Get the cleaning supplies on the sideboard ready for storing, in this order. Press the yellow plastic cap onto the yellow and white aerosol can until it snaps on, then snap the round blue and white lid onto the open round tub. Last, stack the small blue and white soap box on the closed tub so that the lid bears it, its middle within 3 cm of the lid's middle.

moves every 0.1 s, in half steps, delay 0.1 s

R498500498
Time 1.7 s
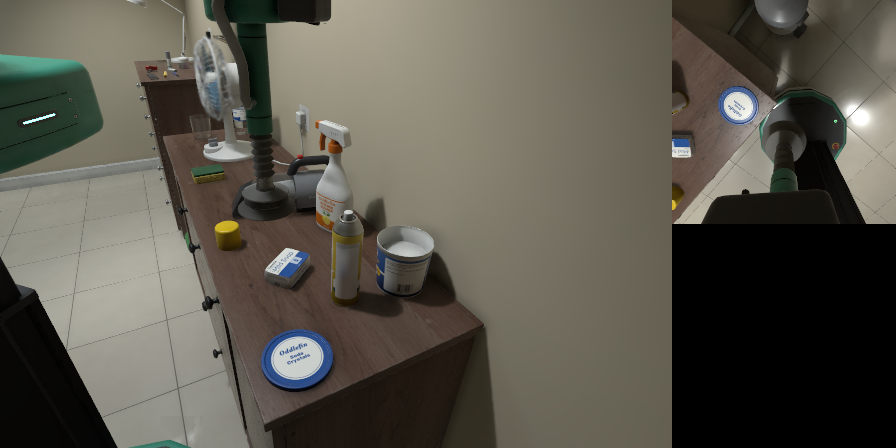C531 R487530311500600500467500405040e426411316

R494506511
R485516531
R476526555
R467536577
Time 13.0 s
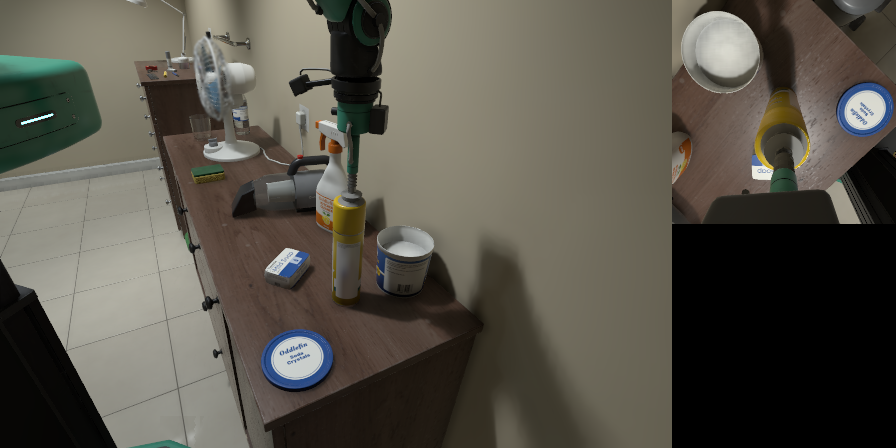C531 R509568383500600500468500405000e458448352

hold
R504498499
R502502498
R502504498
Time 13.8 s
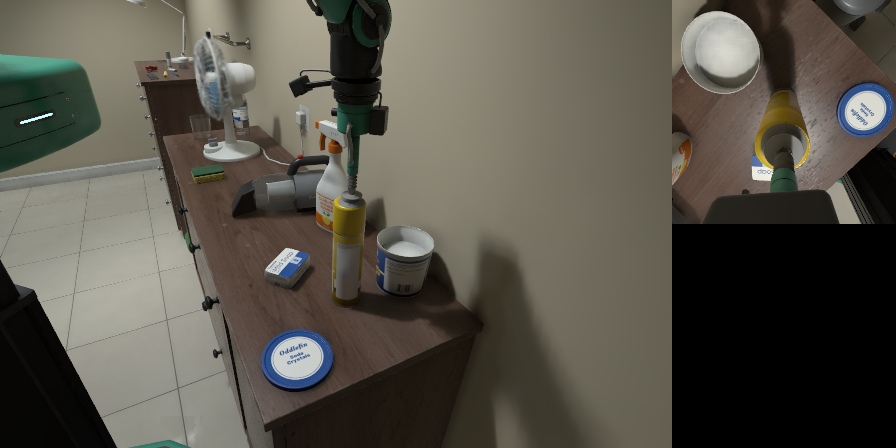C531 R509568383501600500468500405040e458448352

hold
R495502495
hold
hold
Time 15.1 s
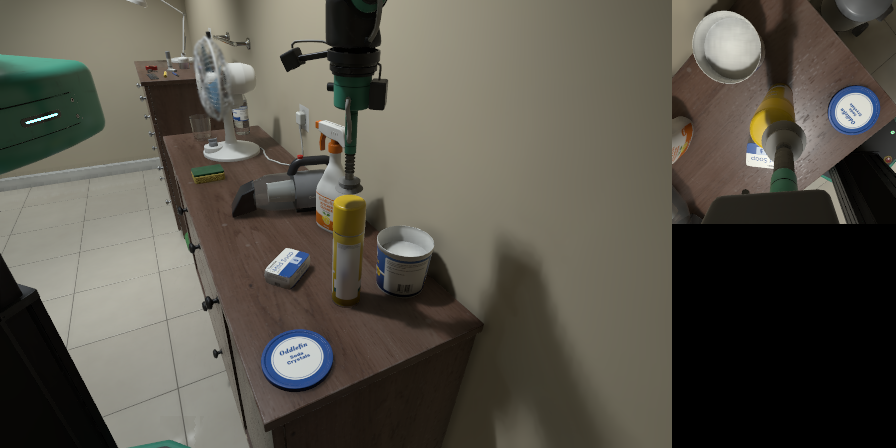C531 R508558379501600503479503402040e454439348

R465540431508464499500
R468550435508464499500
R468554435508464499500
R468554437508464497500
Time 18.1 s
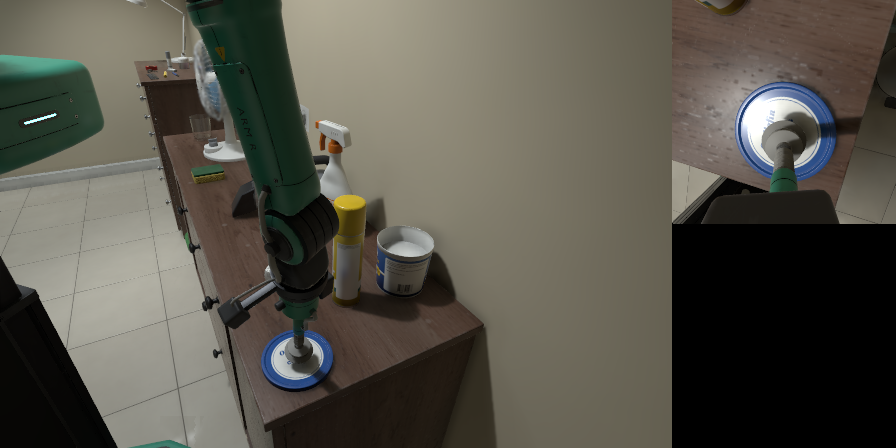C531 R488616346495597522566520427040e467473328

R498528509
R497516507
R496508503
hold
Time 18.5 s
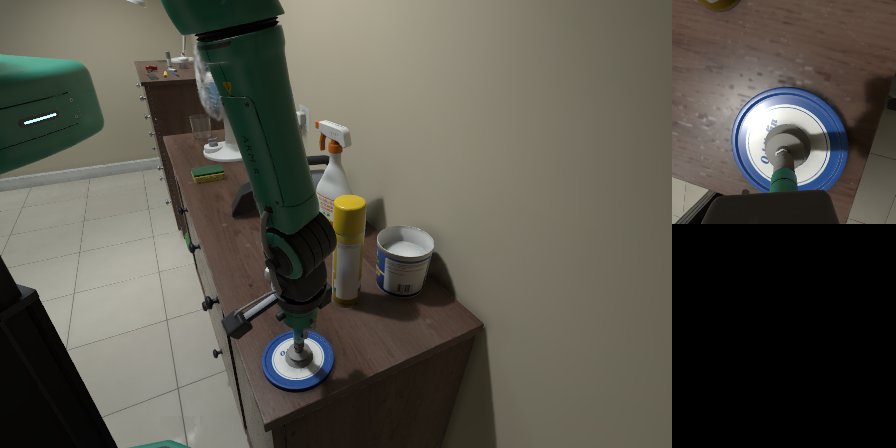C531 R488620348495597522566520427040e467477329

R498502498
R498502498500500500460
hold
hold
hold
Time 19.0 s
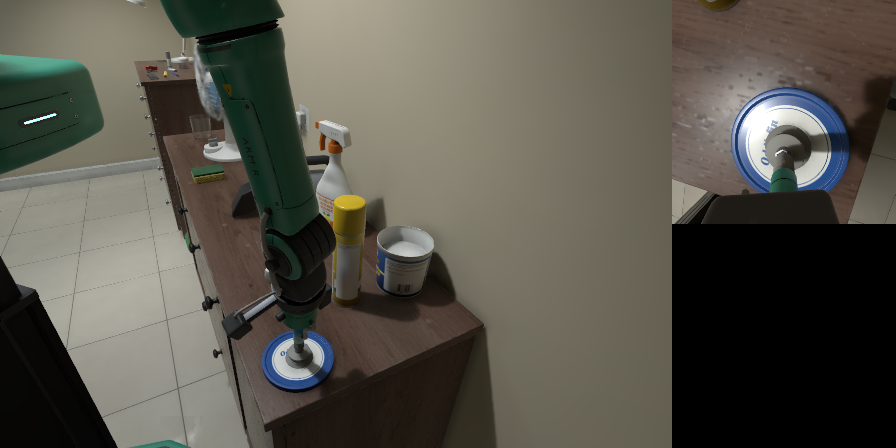C531 R488620348496597522566519427000e467478329

hold
hold
hold
hold
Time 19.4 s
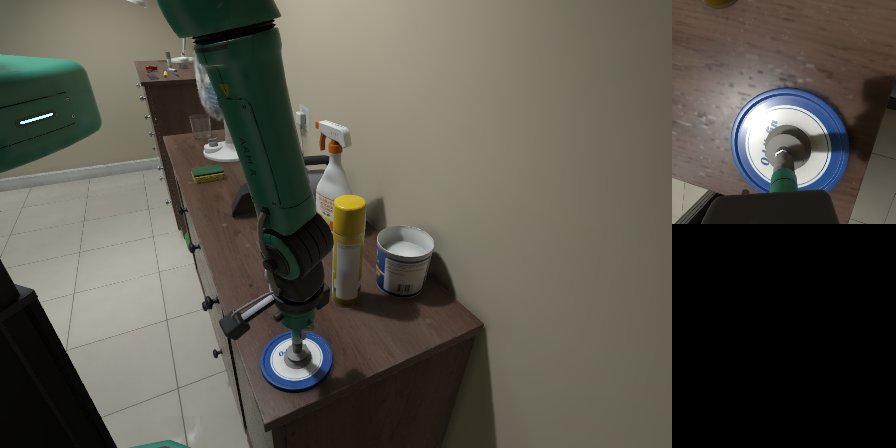C531 R488620348496598522566519427000e467478329

hold
hold
hold
R504502497
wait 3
R510480498500506500500
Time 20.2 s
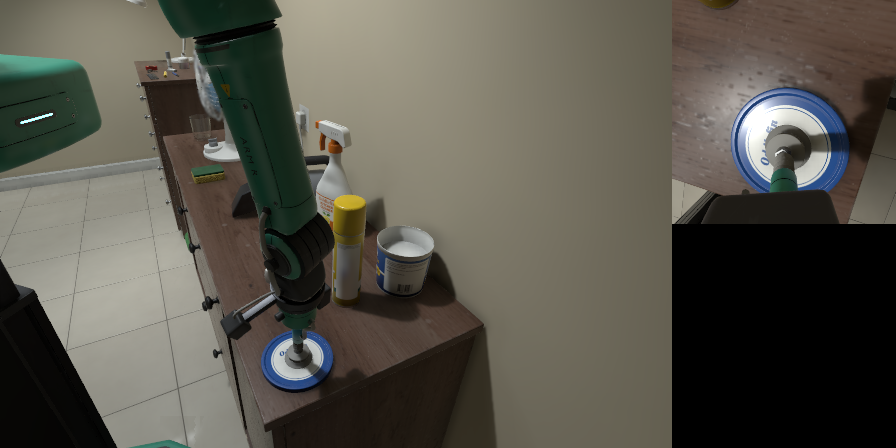C531 R488620348496598522566519427000e467478329

R522456496500512500500
R552442497502520500500
R576444494502526502500
R598450492502532502500
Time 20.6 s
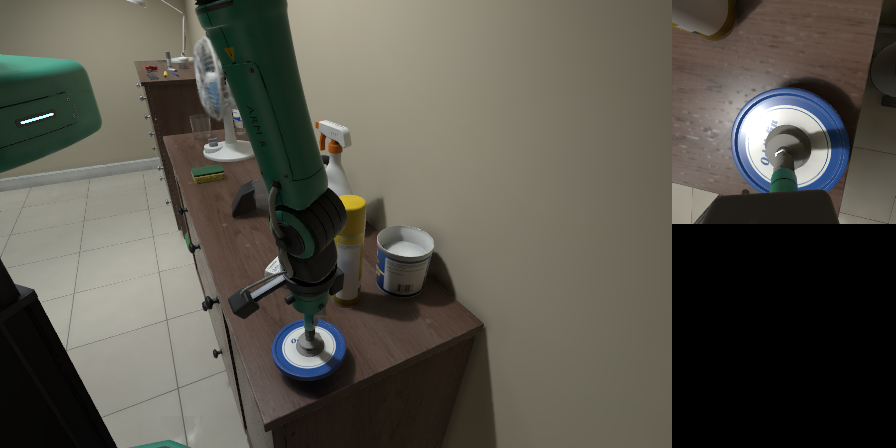C531 R495611347499598522558518421000e467472329

R606456491502534502500
R611460494502534502500
R611460498502534500500
R605460509502534500500
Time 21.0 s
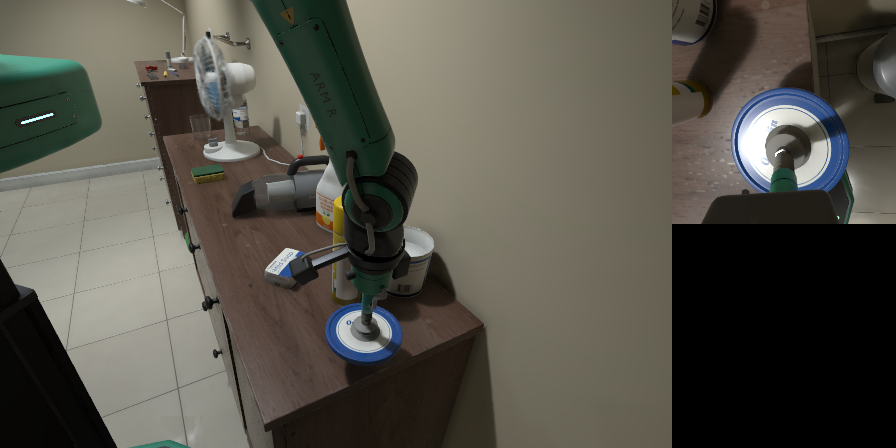C531 R520601346503598522535519408000e473469326

R598456527502534498500
R583452554500534498500
R563452578502534500500
R538454595502534500500
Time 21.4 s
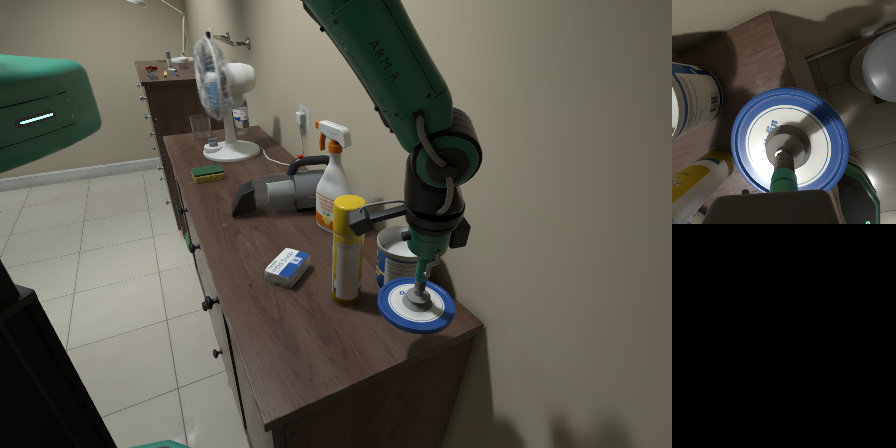C531 R537591356508598519512518402000e474471332

R517458603502534500500
R506462609502534500500
R502464609502534500500
R498470602502532500500
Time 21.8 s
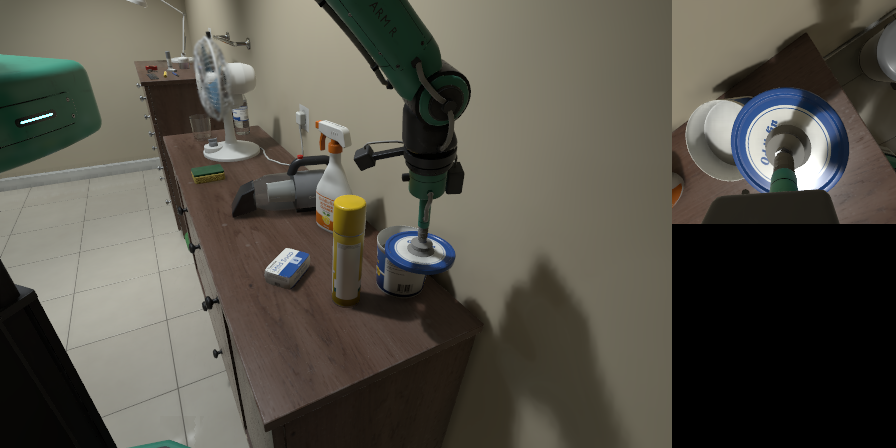C531 R539584376512598517491518402000e472469342

R501476593504530499500
R499492573504524499500
R501504551502518500500
R501506526
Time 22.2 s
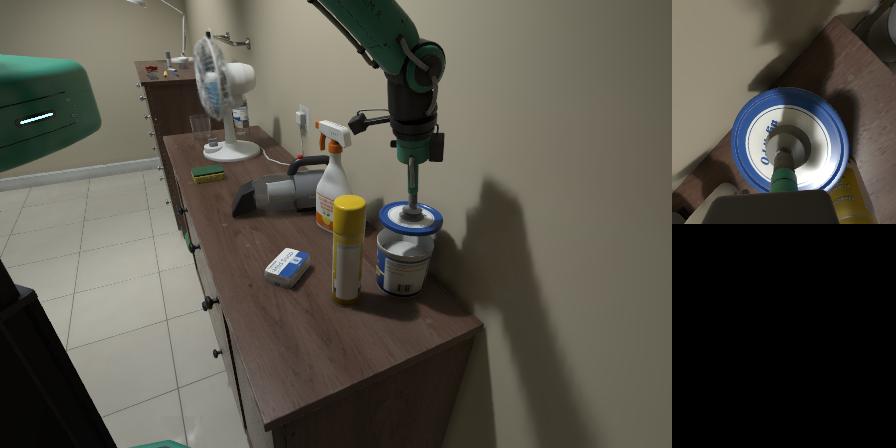C531 R539581395515598514471518406000e468473354

hold
hold
hold
hold
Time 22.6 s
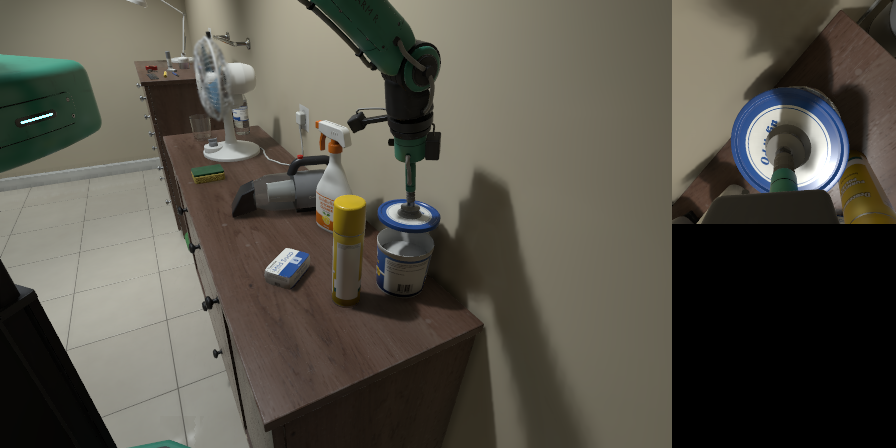C531 R539581396516598514470518406000e468473354

hold
R501518496
R501534494502502498500
R501548494501502496500
R503548495
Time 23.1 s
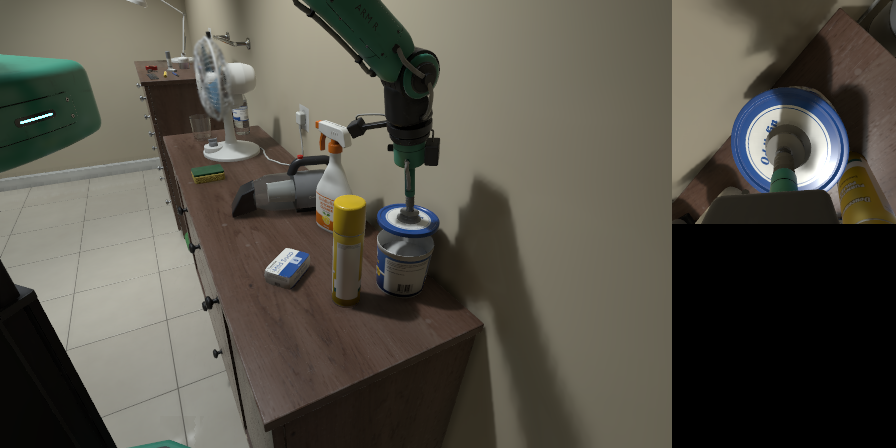C531 R539584395516598514470518407000e468476354

R502542498
R502528498
R500522498
R497520496
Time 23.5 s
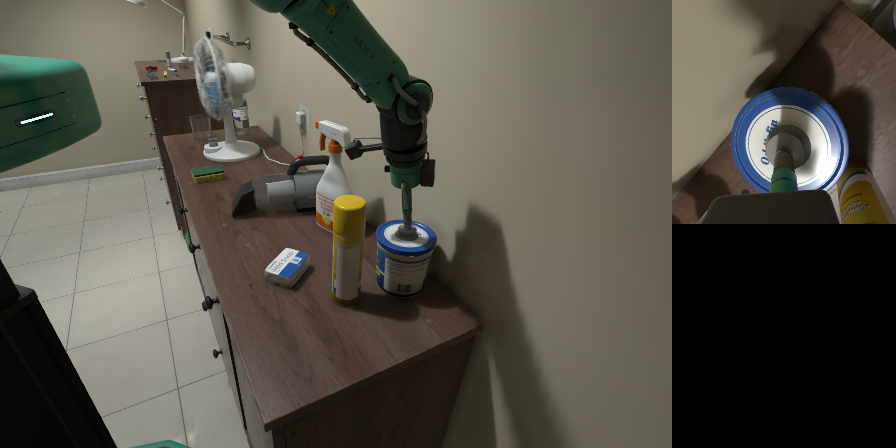C531 R539593395517598514470519407000e469482355

R495522493500500502500
R493526493499500504500
R490530492
R486538490499500504500
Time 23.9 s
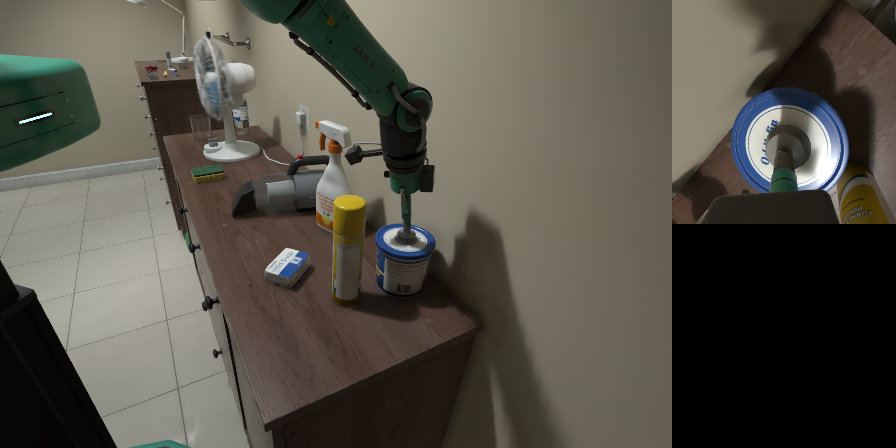C531 R539594395517598514469519407000e469485355

R484546489497500505500
R481552487
R481552487497498507500
hold
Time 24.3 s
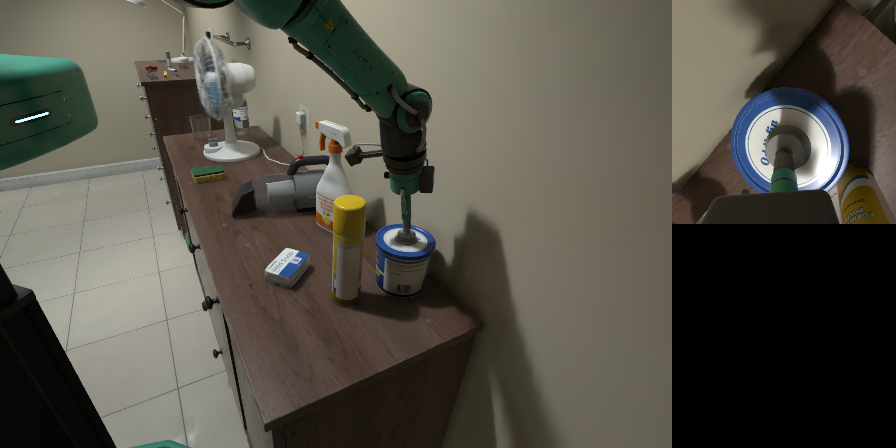C531 R539595395517598514469519407000e469486355

hold
hold
R488526490498500502500
R495506493500500500500
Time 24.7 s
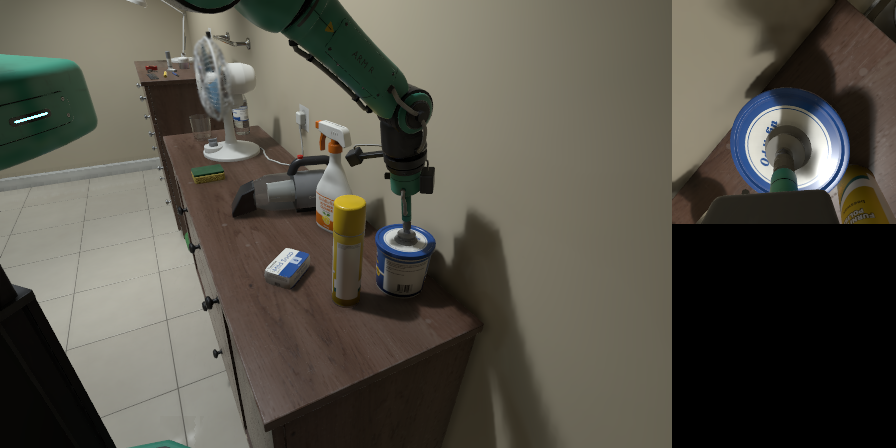C531 R539595395516598514469519407000e469487355

R497494496502500498500
R502484498
hold
R507484503
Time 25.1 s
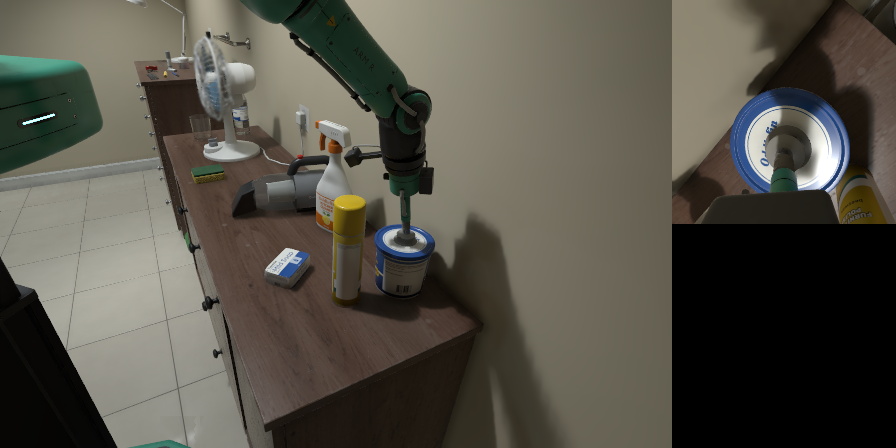C531 R538595394516598514469518407000e469483354

hold
hold
R504500497
R504506497
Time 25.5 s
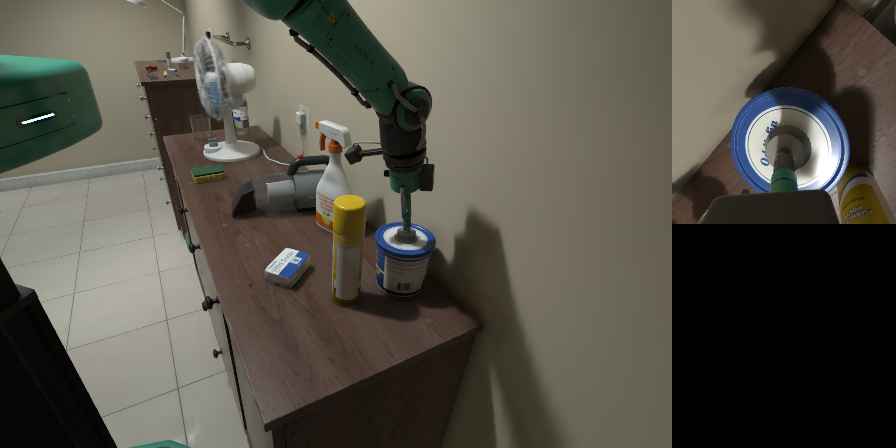C531 R539594395517598514470519407000e468483355

R502506498
R500502498500500500530
R497502496
R495500495
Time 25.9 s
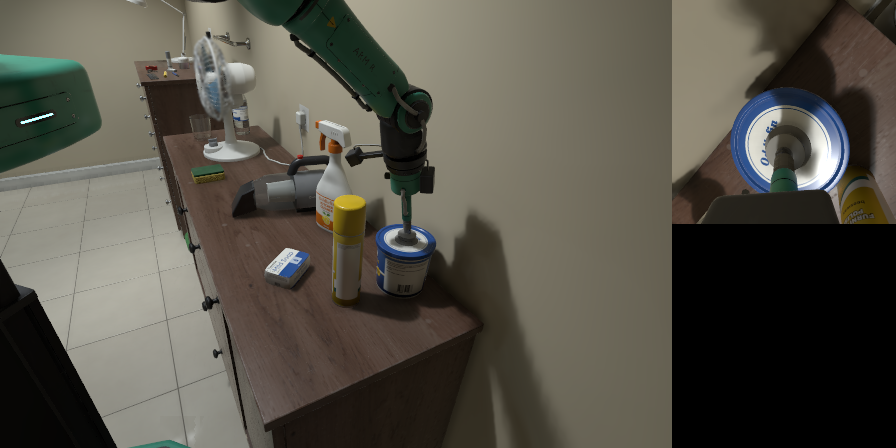C531 R539595395517598514470519407000e469485355

hold
R495502495
hold
hold
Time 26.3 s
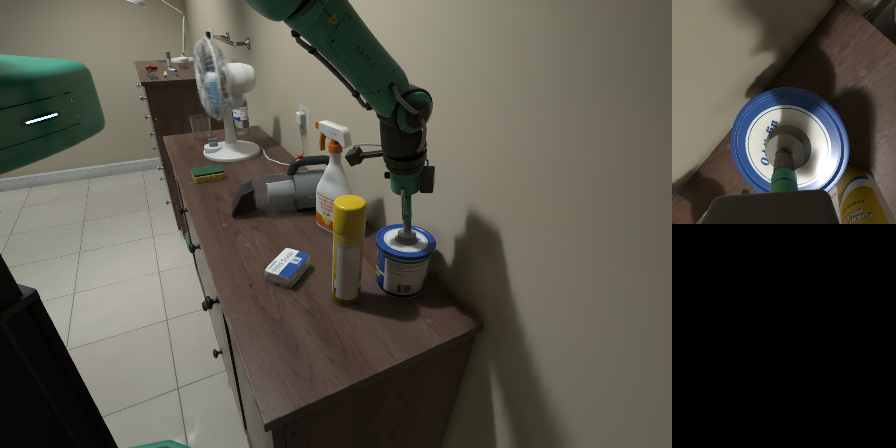C531 R539595395517598514470519407040e468483354

hold
hold
R491480494
R482458493
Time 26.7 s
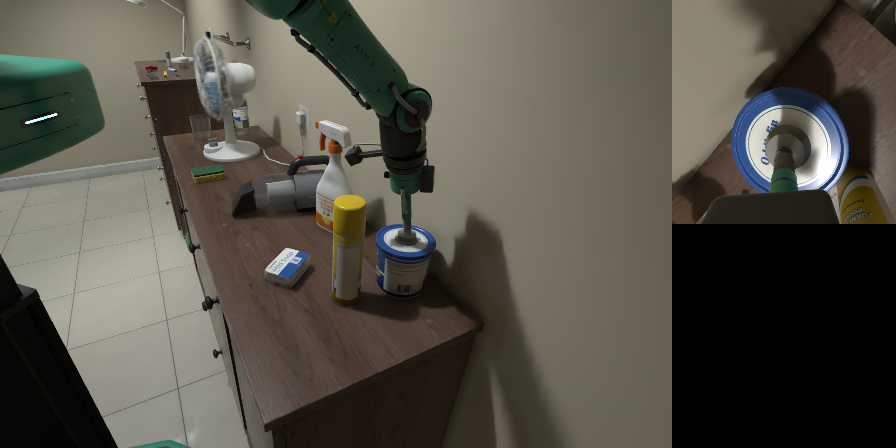C531 R539594395517598514470519407040e468482354

R462448517498500500500
R441458545496500503500
R425478567494500503500
R416498572494500503500
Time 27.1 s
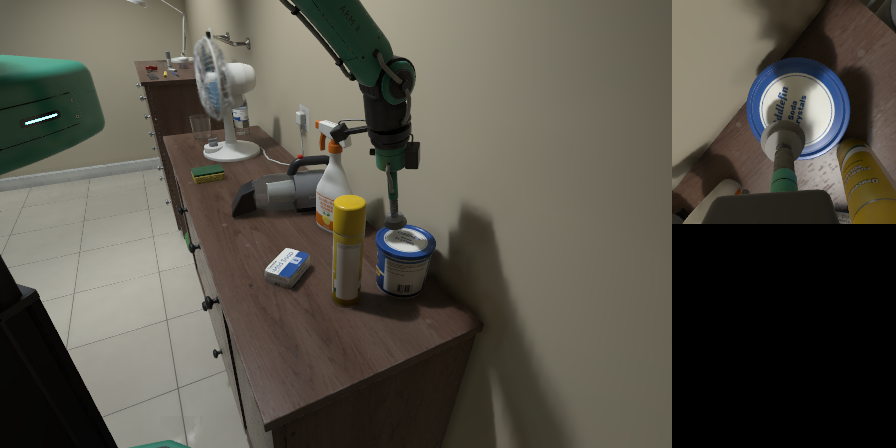C531 R528585402516598512469517406040e463470360

R406510564494500503500
R399514549494500503500
R390516520495500505500
R387514496495500505500
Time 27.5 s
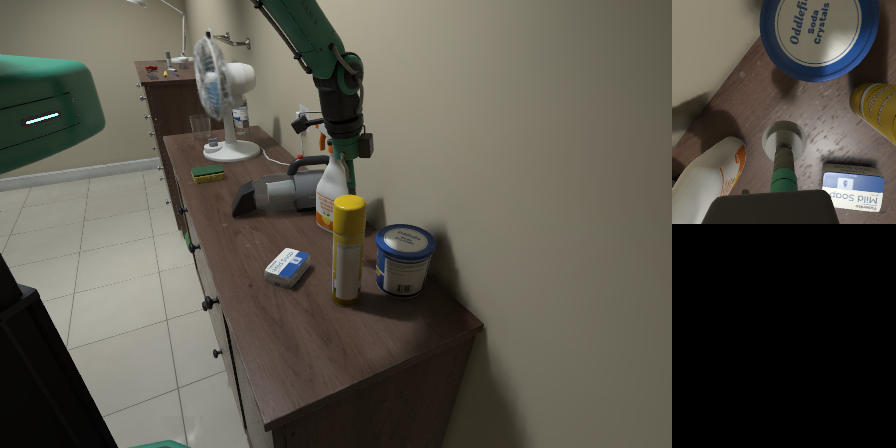C531 R508588413514599508469512406040e455466368

R393516469
R400518451494500503500
R409526446494500503500
R422532453494500503500
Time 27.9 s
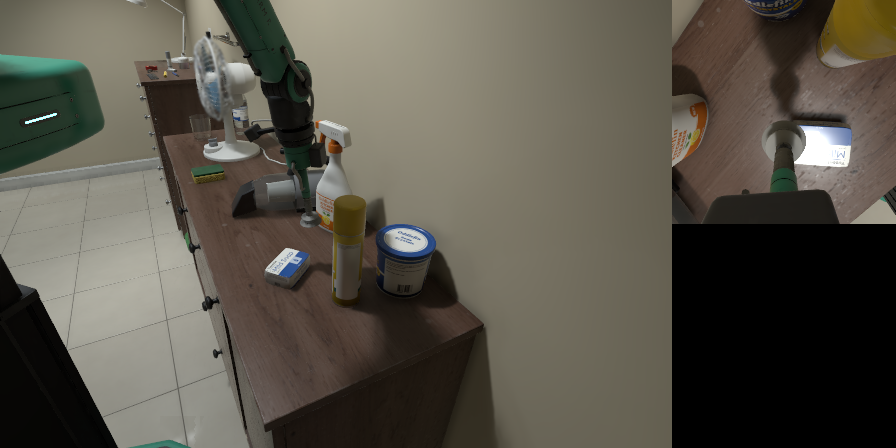C531 R487592406512599504469508405040e447458370

R445540465
R470538481496500503500
R486528488
R497508496500500502500
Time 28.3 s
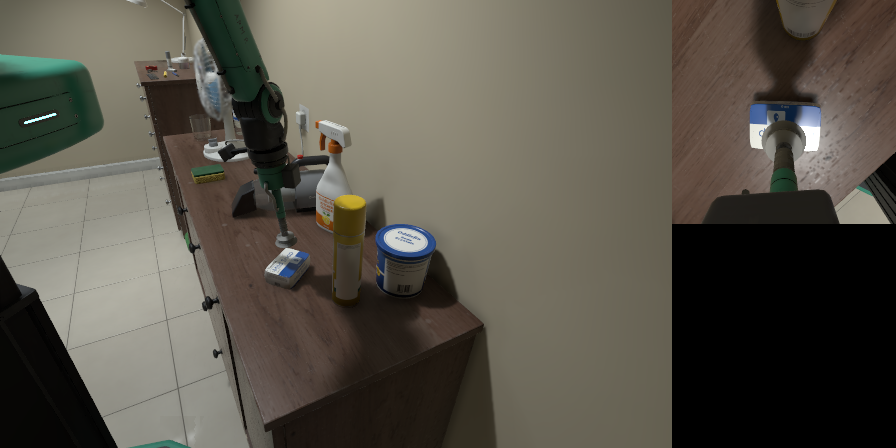C531 R479600401511599502469505405040e446461371

hold
hold
hold
hold
hold
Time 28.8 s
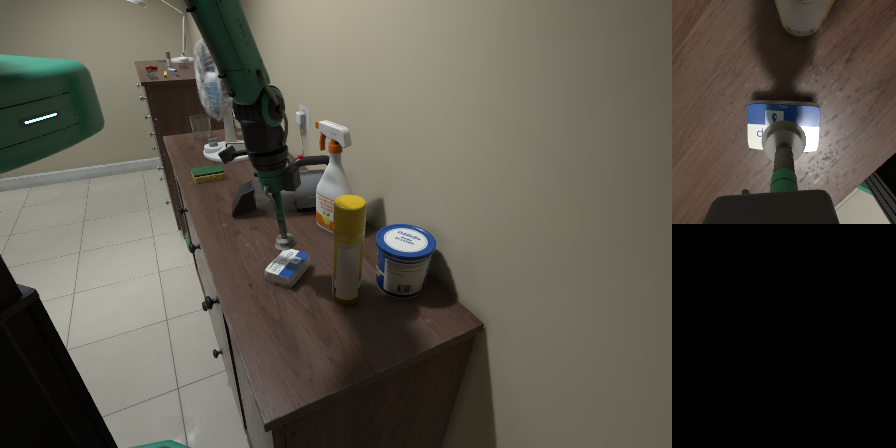C531 R479600401510599502469505405040e446462371

R498498498
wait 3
R502516500
R502534500
R504546499
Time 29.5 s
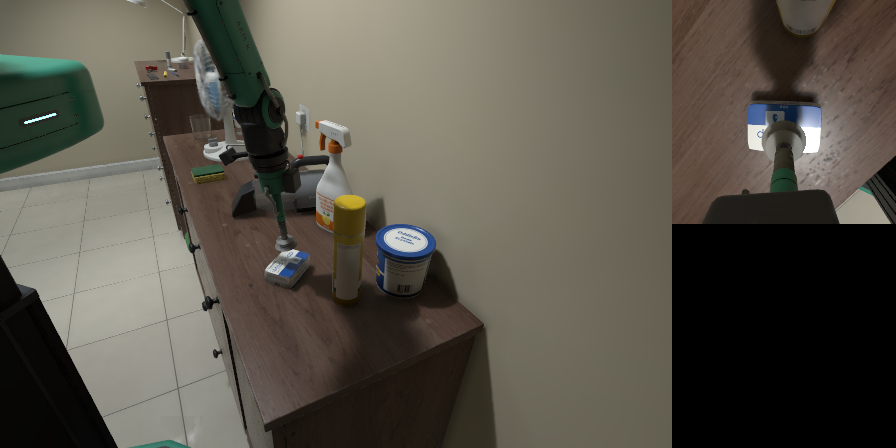C531 R479602401510599502469505405040e446462371

R506546501
R504540499
R504528497
R502514498
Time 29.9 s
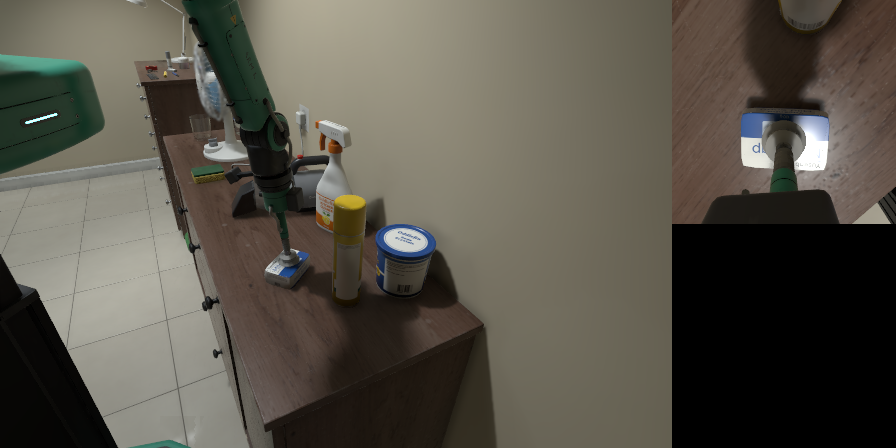C531 R480611401510599502469505405040e448471373

R500508498
hold
hold
R500500498500500500460
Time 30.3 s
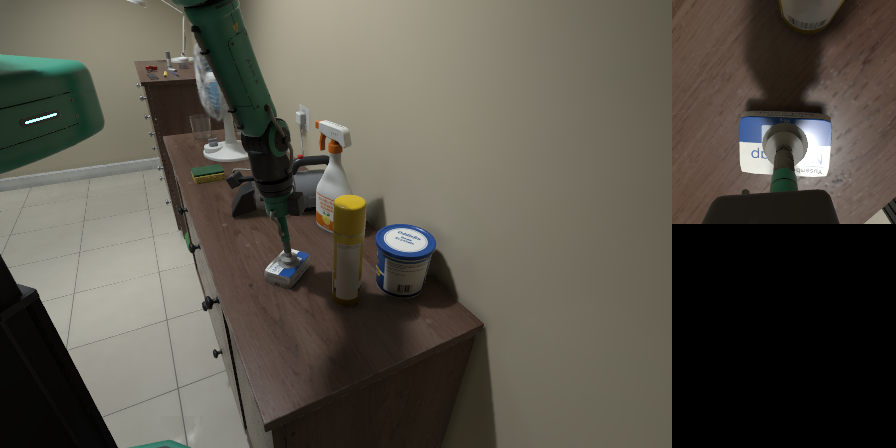C531 R480613401510599502469505405040e449474373

hold
hold
hold
hold
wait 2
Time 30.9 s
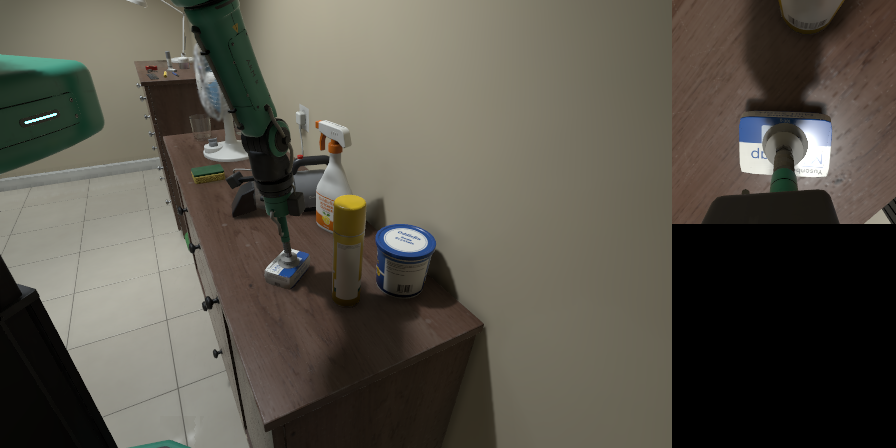C531 R480613401510599502469505405000e449474373

hold
hold
hold
hold
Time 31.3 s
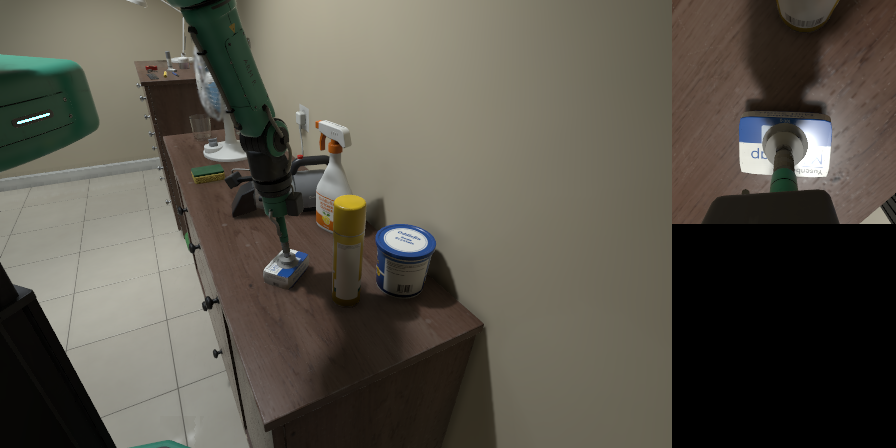C531 R480613401510599502469505405000e449474373

R502500500
hold
R502496500
R502476500
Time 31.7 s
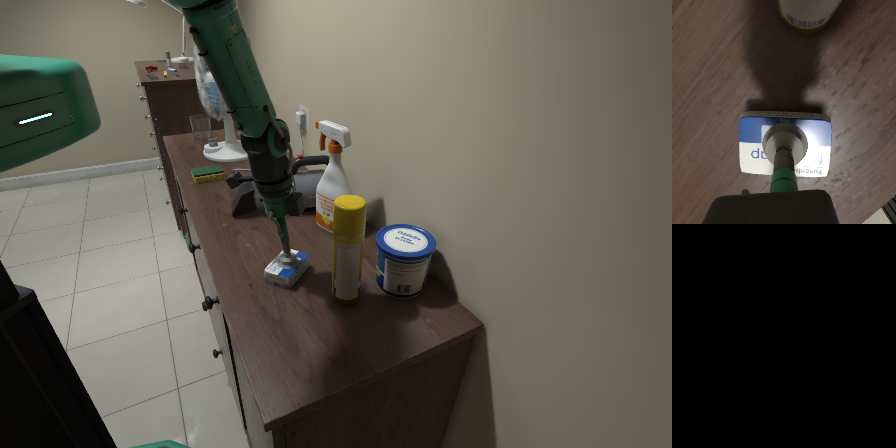C531 R480613401510599502469505405000e449474373

R504452501500498498500
R513426506500494500500
R525412512500492500500
R545412524500492500500
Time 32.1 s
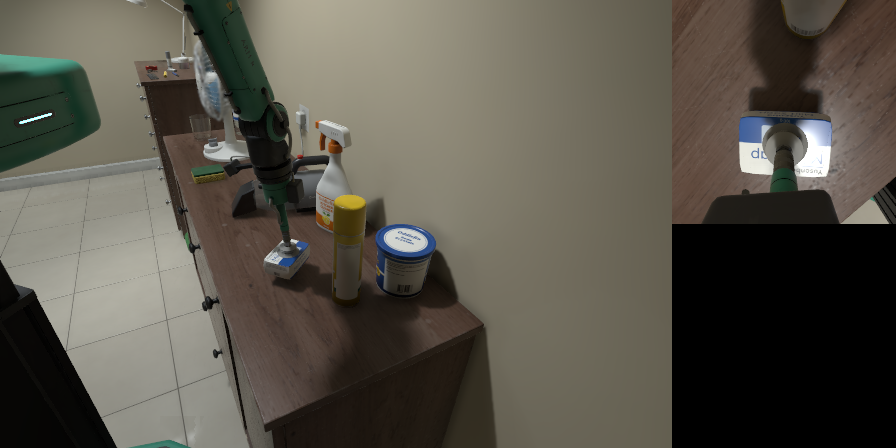C531 R482602402510599503471506404000e448463371

R561424536500490500500
R578442547500490500500
R588458549500490500500
R595468540500490500500
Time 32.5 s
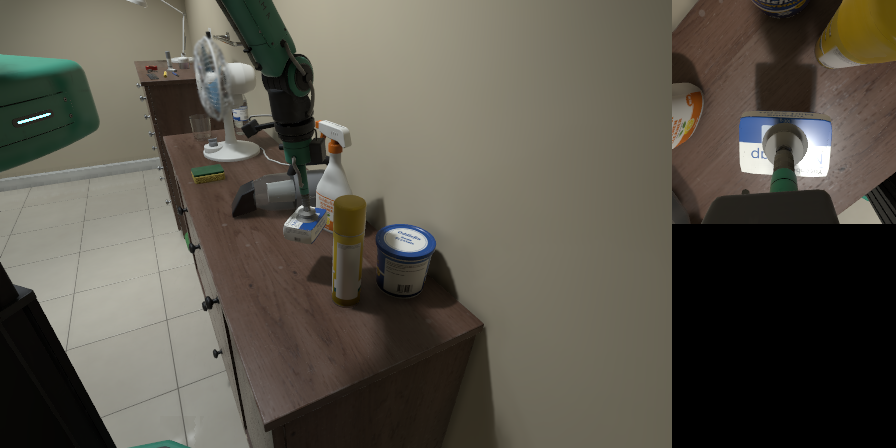C531 R495587410510599503478505403000e451462370

R600470526500490498500
R602470502502492498500
R602470477502492498500
R595470454502490498500
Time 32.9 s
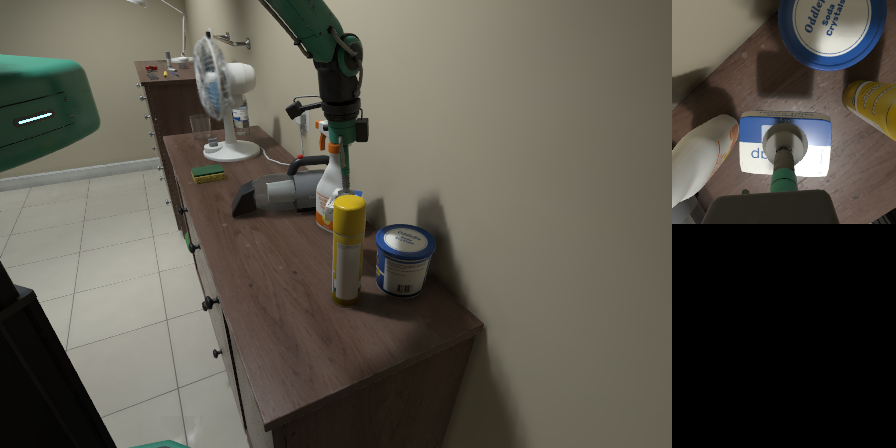C531 R515580413509600504484505401000e459470366

R587474439500490498500
R578480435500492498500
R570488438500492498500
R555500453500494498500
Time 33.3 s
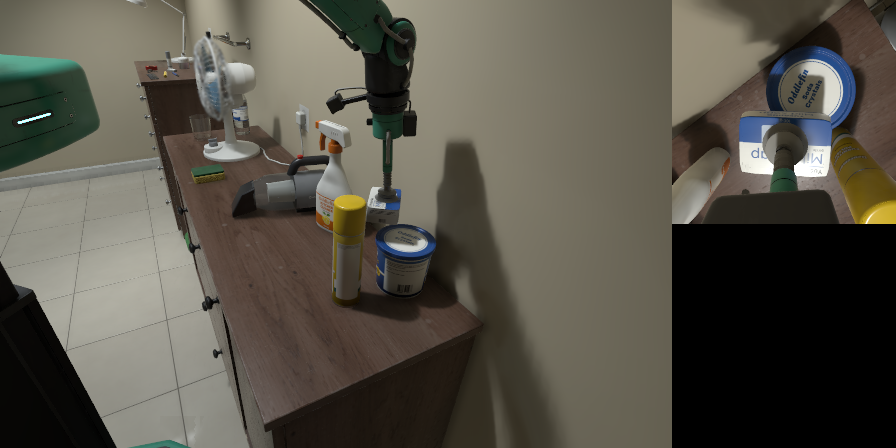C531 R530576402509599504490505401000e464473360

R539510468500496500500
R521510484
hold
hold
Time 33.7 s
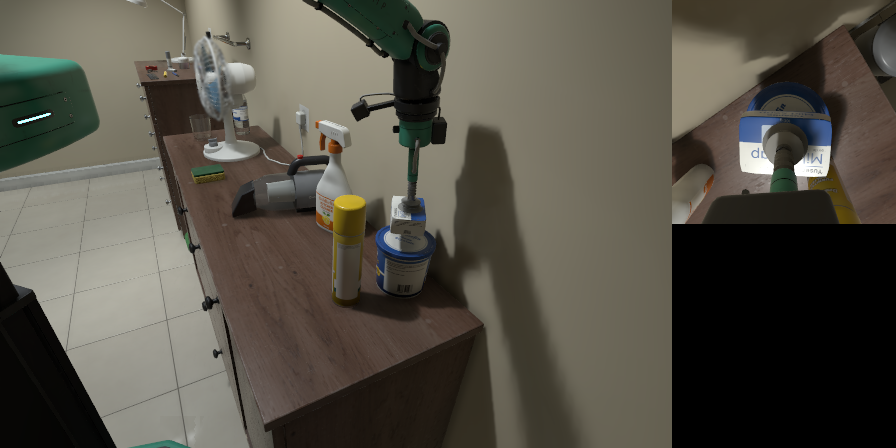C531 R538576394509599505494505400000e468478356

R502502502500500498500
hold
hold
hold
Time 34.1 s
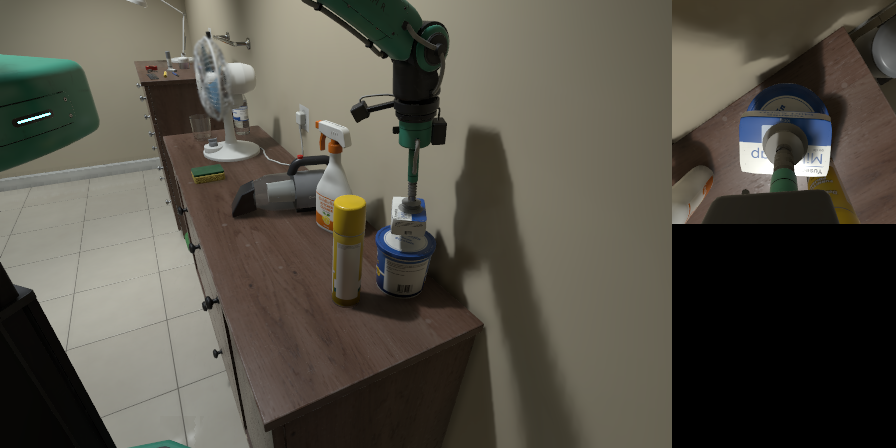C531 R538576394510599504494505400000e468478356

hold
hold
R507502503
hold
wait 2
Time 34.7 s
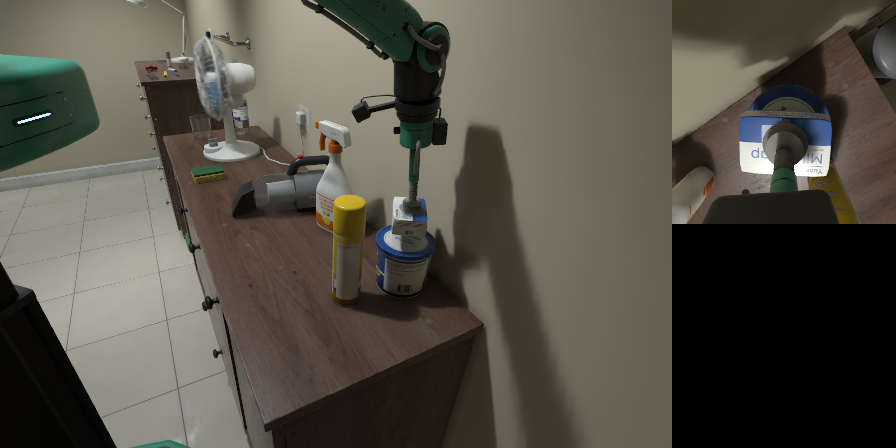C531 R539577395510599504494505400000e468479356

R502520500502500502500
R502540500e506528501
R502544500e508528501
R506530501
